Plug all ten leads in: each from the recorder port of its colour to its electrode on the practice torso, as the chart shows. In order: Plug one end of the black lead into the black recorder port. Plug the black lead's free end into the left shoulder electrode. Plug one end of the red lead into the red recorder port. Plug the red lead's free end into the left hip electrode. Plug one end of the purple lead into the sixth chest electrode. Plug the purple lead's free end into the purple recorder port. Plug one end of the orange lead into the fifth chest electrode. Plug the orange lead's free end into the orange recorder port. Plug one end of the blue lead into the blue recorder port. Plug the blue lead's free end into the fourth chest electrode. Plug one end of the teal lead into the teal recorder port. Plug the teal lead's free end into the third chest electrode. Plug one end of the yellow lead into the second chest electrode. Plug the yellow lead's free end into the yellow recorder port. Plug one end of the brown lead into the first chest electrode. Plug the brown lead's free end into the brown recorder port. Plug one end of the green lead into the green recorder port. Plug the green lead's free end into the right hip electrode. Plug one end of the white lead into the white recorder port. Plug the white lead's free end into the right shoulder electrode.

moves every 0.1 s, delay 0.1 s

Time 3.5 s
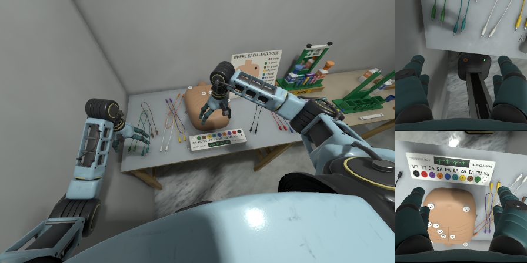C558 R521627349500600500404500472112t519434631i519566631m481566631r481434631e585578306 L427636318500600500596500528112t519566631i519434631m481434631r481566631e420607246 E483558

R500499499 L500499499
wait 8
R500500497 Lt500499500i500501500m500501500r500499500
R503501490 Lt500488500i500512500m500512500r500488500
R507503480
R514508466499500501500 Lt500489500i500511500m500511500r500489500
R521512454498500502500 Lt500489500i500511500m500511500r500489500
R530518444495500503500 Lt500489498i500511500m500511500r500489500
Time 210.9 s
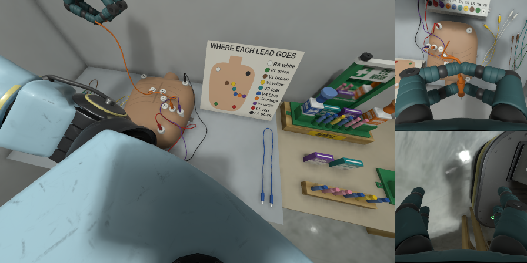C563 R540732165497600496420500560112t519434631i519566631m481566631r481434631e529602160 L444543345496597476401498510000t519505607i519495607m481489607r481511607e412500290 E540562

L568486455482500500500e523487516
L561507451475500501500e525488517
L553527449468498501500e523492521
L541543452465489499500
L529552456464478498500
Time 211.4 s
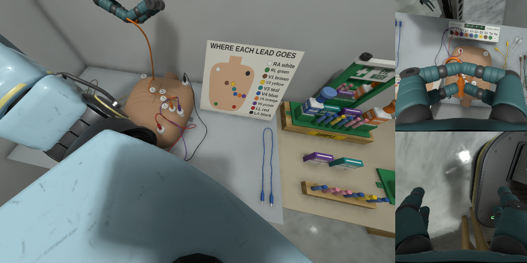C563 R540732165497600497420500560112t519434631i519566631m481566631r481434631e529602160 L469539328494589454401498511000t519505607i519495607m481489607r481511607e421495297 E540562

L517557460466470496500
L509560462467466494500
L504564462466471492500
L501568461464478490500
L495571460463485488500
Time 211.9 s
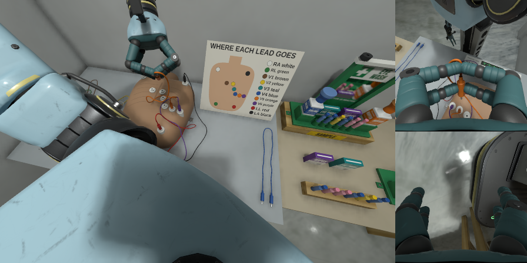C563 R540732165497600497420500560112t519434631i519566631m481566631r481434631e529602160 L477560311519559422403501477000t519505607i519495607m481489607r481511607e417501302 E540562

L490570461466487487500
L485560465473481488500
L482547470481472490500
L481535475489464493500
L481527479494458496500
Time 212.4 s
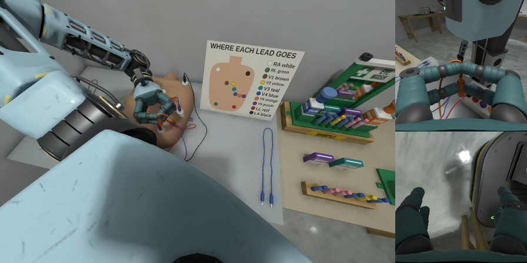C563 R540732165497600496420500560112t519434631i519566631m481566631r481434631e529602160 L474584297546517413412502453000t519505607i519495607m481490607r481511607e412517312 E540562

L481523483497455498500
L481522485499454500500
L480522486500453501500
L480524485501454502500
L478531484501458502500
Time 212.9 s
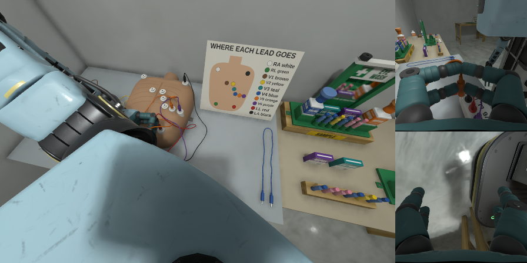C563 R540732165497600497420500560112t519434631i519566631m481566631r481434631e529602160 L467594291588508453453502412000t519505607i519495607m481490607r481511607e409514307 E540562

L476540482500465502500
L478546483500477502500
L482548486500488502500
L489542491
L495533495
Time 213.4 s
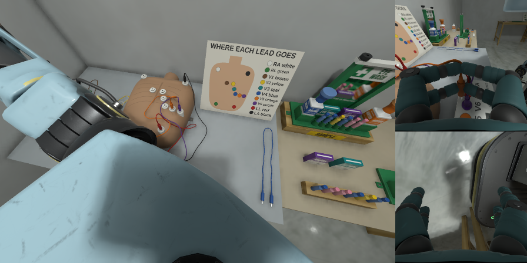C563 R540732165497600497420500560112t519434631i519566631m481566631r481434631e529602160 L459608287599509495495502400000t519505607i519495607m481490607r481511607e404530310 E540562

L499521498500500501500
hold
L501504499
hold
hold
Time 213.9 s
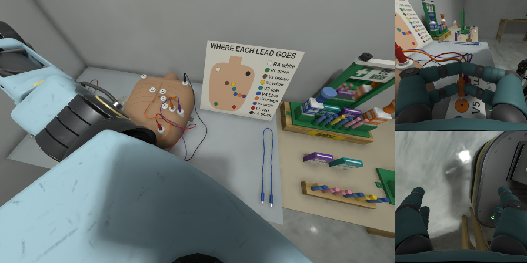C563 R540732165497600497420500560112t519434631i519566631m481566631r481434631e529602160 L458617285599510496496502400000t519505607i519495607m481490607r481511607e403540312 E540562

hold
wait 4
L500503500
L500506500
L500509500
L500510500
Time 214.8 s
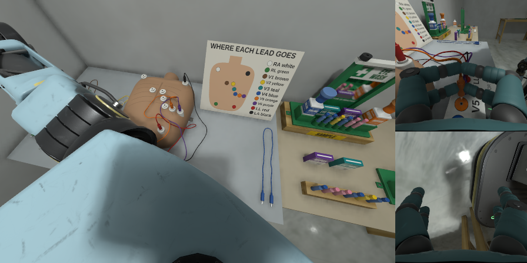C563 R540732165497600497420500560112t519434631i519566631m481566631r481434631e529602160 L457618285599510496496502400000t519505607i519495607m481490607r481511608e403540313 E540562

L500509500
L500508500
L500507500
L501506500
hold
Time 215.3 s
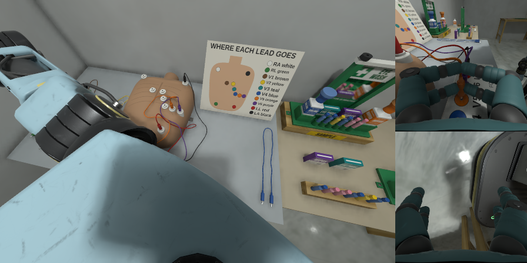C563 R540732165497600497420500560112t519434631i519566631m481566631r481434631e529602160 L457621285599510496496501400000t519505607i519495607m481490607r481511608e404544314 E540562

hold
hold
hold
L500502500
L498504500
L497505500
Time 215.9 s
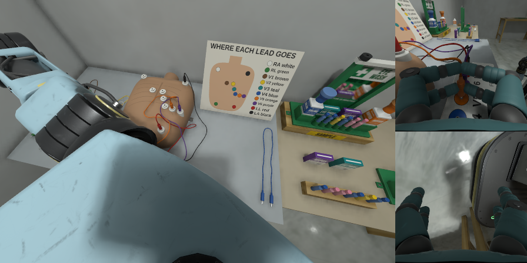C563 R540732165497600497420500560112t519434631i519566631m481566631r481434631e529602160 L457622285599510496496502400000t519505607i519495607m481490607r481511607e404545314 E540562

L498507500
L499507500
L500508500
L500508500
L500508500
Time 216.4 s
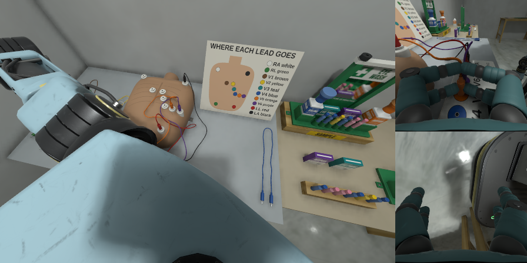C563 R540732165497600497420500560112t519434631i519566631m481566631r481434631e529602161 L456624285599510496496502400000t519505607i519495607m481490607r481510608e404547315 E540562

L500507500
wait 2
Lt500493495i500511491m500510493r500490493
hold
Li500512491m500511493
Lt500492494i500512490m500511492r500490492
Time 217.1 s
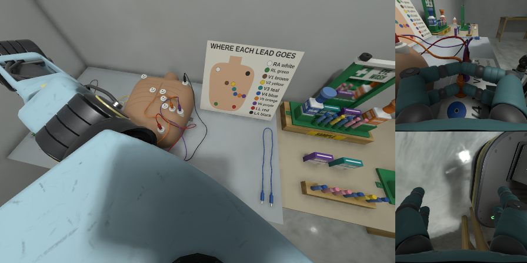C563 R540732165497600497420500560112t519434631i519566631m481566631r481434631e529602161 L456625285599511496496502400000t519505608i519495608m481490607r481509607e404548315 E540562

L502502501
L502499501t500498497i500505495m500506496r500495496
L502496501t500507501i500494500m500497501r500504501
Lt500512501i500488501m500492502r500508502
L501497500t500513502i500487502m500491503r500509503
L498498500m500492502r500509503
L493498500t500503500i500496501m500497501r500504501
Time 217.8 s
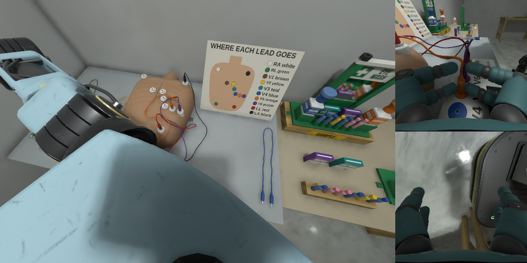C563 R540732165497600497420500560112t519434631i519566631m481566631r481434631e529602160 L456625285599510496496502400014t519515609i519486608m481485608r481515608e404547314 E540562

L487497500r500501500
L484492500t500499500
L486481500r500499500
L490467500
L494452498
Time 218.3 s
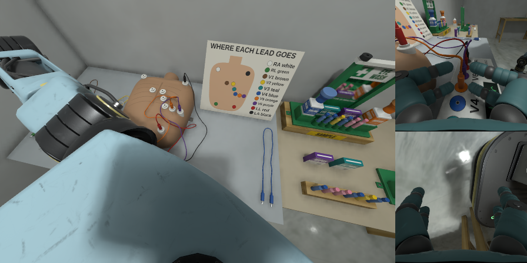C563 R540732165497600497420500560112t519434631i519566631m481566631r481434631e529602160 L451622285599510496496502400020t519518609i519482609m481482609r481519609e404545314 E540562

L495445496
L494449493
L490460490499500499500
L484475484
L477487478498500499500
